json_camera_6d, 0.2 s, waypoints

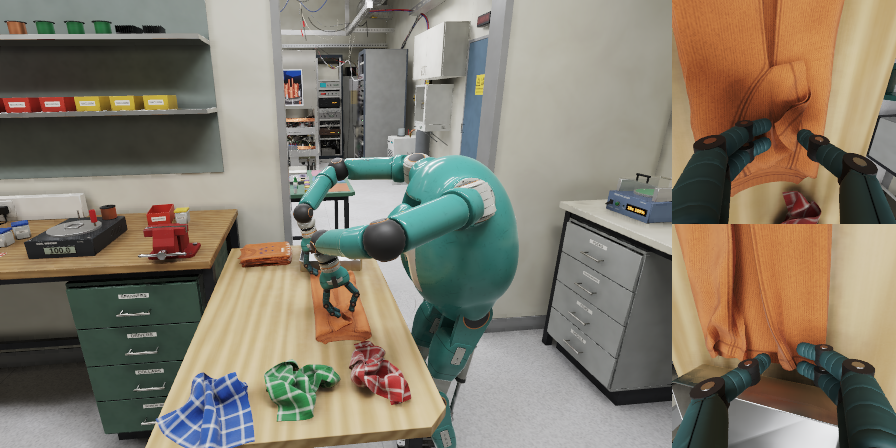R -57 174 1465, 27 91 33, -96 28 0, 28, tips 0 -23 145, 12 22 146, -12 22 147. L 25 263 1178, 27 90 34, 96 -28 -1, 27, tips 0 23 146, 12 -22 146, -12 -22 147. Base. Camera 668, -2 -95 -32
{"right": {"position": [-0.057, 0.174, 1.465], "rotation": [0.096, 0.313, -0.945, -0.959, 0.283, -0.004], "gripper": 0.028, "thumb": [0.000, -0.023, 0.145], "index": [0.012, 0.022, 0.146], "middle": [-0.012, 0.022, 0.147]}, "left": {"position": [0.025, 0.263, 1.178], "rotation": [-0.090, -0.327, 0.941, 0.959, -0.284, -0.007], "gripper": 0.027, "thumb": [0.000, 0.023, 0.146], "index": [0.012, -0.022, 0.146], "middle": [-0.012, -0.022, 0.147]}, "base": [0.000, 0.000, 0.000]}

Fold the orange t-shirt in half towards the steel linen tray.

{"right": {"position": [-0.047, 0.173, 1.466], "rotation": [0.096, 0.313, -0.945, -0.957, 0.290, -0.001], "gripper": 0.028, "thumb": [0.000, -0.023, 0.145], "index": [0.012, 0.022, 0.146], "middle": [-0.012, 0.022, 0.147]}, "left": {"position": [0.038, 0.262, 1.179], "rotation": [-0.093, -0.328, 0.940, 0.957, -0.290, -0.007], "gripper": 0.028, "thumb": [0.000, 0.023, 0.146], "index": [0.012, -0.022, 0.147], "middle": [-0.012, -0.022, 0.147]}, "base": [0.000, 0.000, 0.000]}
